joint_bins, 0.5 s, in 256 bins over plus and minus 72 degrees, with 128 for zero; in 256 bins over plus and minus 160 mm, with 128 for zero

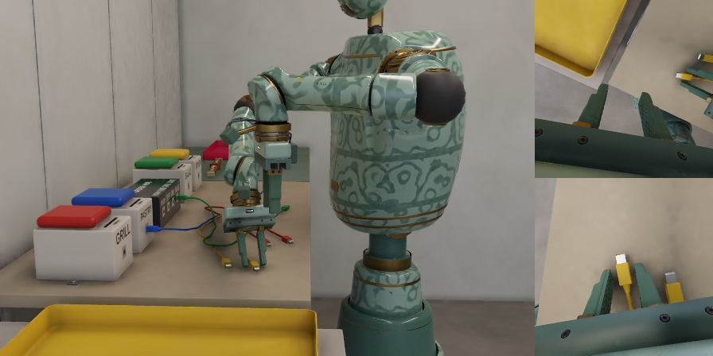R joints 78 -10 -111 66 -102 44 -28, 397 203 17, -3 50 -86, 100 4 -1, 30. L joints 76 76 -72 116 122 -111 75, 394 378 184, 1 0 -100, -1 -100 0, 42. Torso joints 382. Base. Camera 631 1486 443, -20 -96 -18, -98 20 0

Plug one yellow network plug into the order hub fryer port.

128 128 128 128 128 128 127 0 128 128 128 128 128 128 128 97 128 128 128 128
